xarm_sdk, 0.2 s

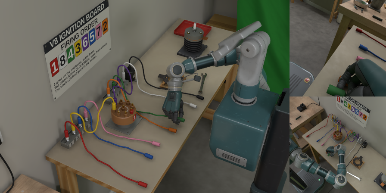R 329 -169 24, -28 -1 -96, -9 100 2, 3, tips 18 34 106, 18 58 107, 7 45 63, -10 42 57, -22 41 52. Base. Camera -128 1003 1209, 36 -68 -64, -88 -48 0
arm.set_servo_cartesian([329.4, -169.0, 24.4, 178.9, -16.3, -174.8])
arm.set_gripper_position(23)
arm.move_thumb(17.7, 33.9, 105.7)
arm.move_index(18.4, 58.1, 107.1)
arm.move_middle(6.6, 45.0, 62.7)
arm.move_ring(-10.2, 41.7, 56.7)
arm.move_little(-21.6, 41.4, 51.7)
base.move(0.0, 0.0, 0.0)

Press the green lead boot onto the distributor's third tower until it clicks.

arm.set_servo_cartesian([349.0, -157.1, 52.9, 176.6, -5.3, -171.9])
arm.set_gripper_position(0)
arm.move_thumb(19.7, 49.6, 96.8)
arm.move_index(21.6, 43.3, 98.6)
arm.move_middle(6.6, 45.0, 62.6)
arm.move_ring(-10.1, 42.6, 55.8)
arm.move_little(-21.3, 41.8, 51.2)
